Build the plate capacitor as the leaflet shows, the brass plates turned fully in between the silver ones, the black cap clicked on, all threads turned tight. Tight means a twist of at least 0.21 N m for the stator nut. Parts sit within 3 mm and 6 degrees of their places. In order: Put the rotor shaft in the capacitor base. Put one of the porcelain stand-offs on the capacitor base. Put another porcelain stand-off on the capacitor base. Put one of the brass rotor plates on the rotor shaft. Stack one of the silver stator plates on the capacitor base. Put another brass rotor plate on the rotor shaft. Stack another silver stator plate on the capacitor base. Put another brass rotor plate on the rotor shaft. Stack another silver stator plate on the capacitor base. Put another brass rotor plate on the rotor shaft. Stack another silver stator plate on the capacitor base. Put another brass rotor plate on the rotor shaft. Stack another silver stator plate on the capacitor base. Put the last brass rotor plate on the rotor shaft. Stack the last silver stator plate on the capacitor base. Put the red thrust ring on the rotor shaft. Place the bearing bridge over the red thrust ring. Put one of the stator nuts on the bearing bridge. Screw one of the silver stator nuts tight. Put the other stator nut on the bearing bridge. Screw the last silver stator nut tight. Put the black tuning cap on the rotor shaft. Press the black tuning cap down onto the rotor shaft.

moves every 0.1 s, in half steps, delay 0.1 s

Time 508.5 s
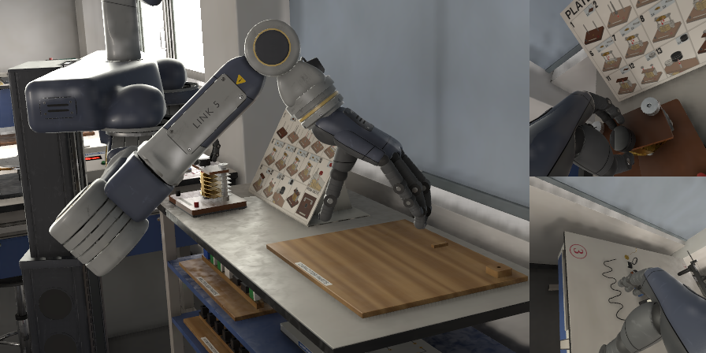C514 R527578493500600500597500475096t515488623i521606624m504606625r487607622l472604602e443576486 L447631829500600500422500438043t515482625i524424625m506424626r490459559l479460553e437583740

Lr500500503l500500503
Lr500500502l500500502
Lr500500502l500500502
hold
Lr500500501
L498494499t500504500i500496500m500496500
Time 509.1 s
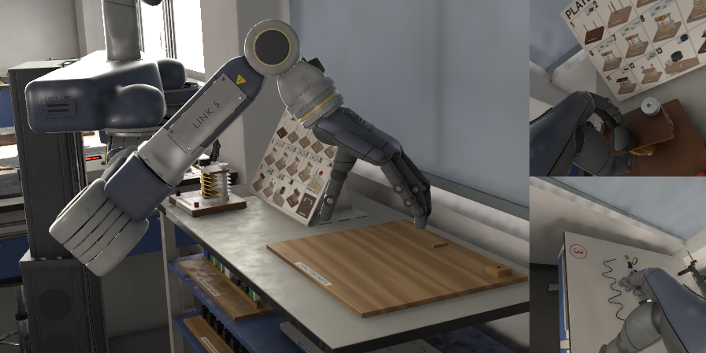C514 R527578493500600500597500475096t515488623i521606624m504606625r487607622l472604602e443576486 L447631829500600500422500438044t515483625i524424625m506424625r490459565l478461559e437583741

L498478499t500508500i500492500m500492500
L494460499
L480450496500494500500
L462452488500488500500
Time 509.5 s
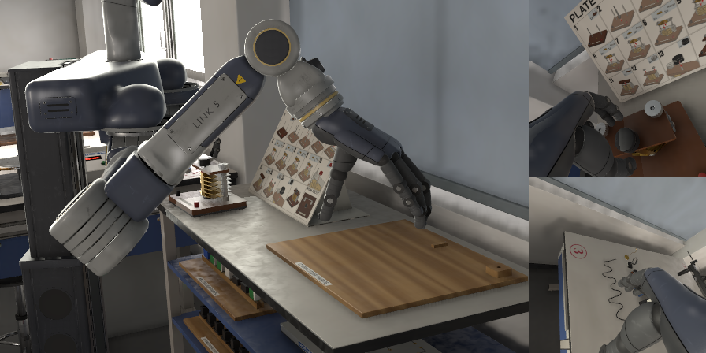C514 R527578493500600500597500475096t515488623i521606624m504606625r487607622l472604602e443576486 L447627829500600500422500438057t515489625i524417625m506417625r490459565l478461559e437581741

L441470481500482500500
L429490478500478500500
L434498480500478500500
L450498485498484499500
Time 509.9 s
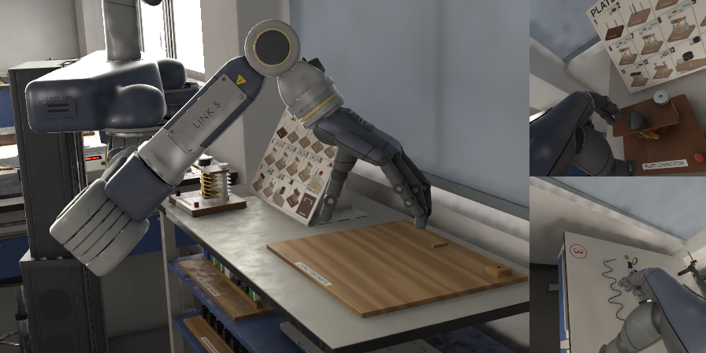C514 R527578493500600500597500476096t515488623i521606624m504606625r487607622l472604602e443576486 L435620826500600500430500428060t515491625i524416625m506416625r490459565l478461559e438588740

L473498493498492499500
L491500496
hold
hold
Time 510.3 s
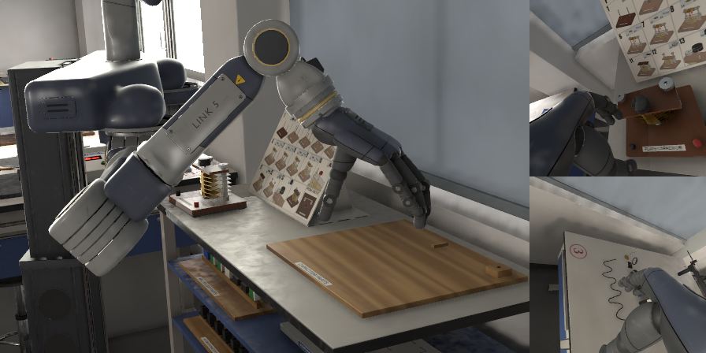C514 R527578493500600500597500475096t515488623i521606624m504606625r487607622l472604602e443576486 L428620824500600500436500423060t515491625i524416625m506416625r490459565l478461559e436591739

hold
hold
L482486492
L466470483
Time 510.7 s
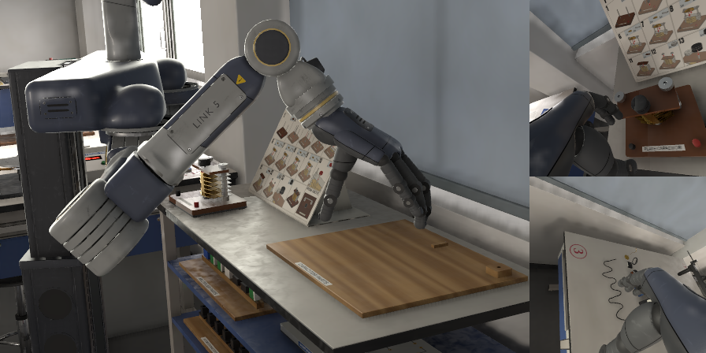C514 R527578493500600500597500475096t515488623i521606624m504606625r487607622l472604602e443576486 L429620824500600500436500423060t515491625i524416625m506416625r490459565l478461559e436591739

L449458476
L443452471
L448456473
L461468479500500500500
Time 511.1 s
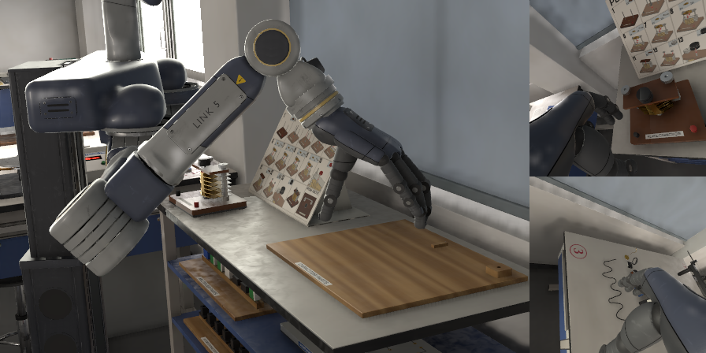C514 R527578493500600500597500476096t515488623i521606624m504606625r487607622l472604602e443576486 L419612820500600500436500423060t515491625i524416625m506416625r490459565l478461559e432588739

L479484489
L493494497
L500500500
hold
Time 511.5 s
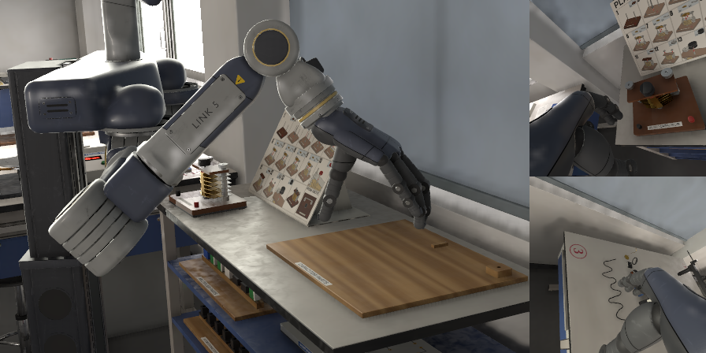C514 R527578493500600500597500475096t515488623i521606624m504606625r487607622l472604602e443576486 L414608817500600500436500423060t515491625i524416625m506416625r490459565l478461559e429587739

hold
hold
hold
hold
